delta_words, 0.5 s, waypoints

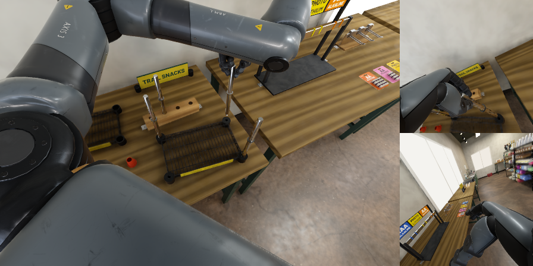R 500 234 135, -26 53 81, 95 0 30, 96, tips 17 -13 122, 29 106 123, 6 107 125, -18 107 121. L 101 363 446, 0 100 2, 70 2 -72, 6, tips 16 -36 123, 25 -58 125, 6 -57 124, -13 -42 57. Base. Camera 643, 0 85 53, 100 0 0

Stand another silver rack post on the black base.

R left 1 up 1 ccw 1 L right 16 up 1 near 4 ccw 2 tipright 1 close 6t503476490i499513495m500512494r500501500 B500500501
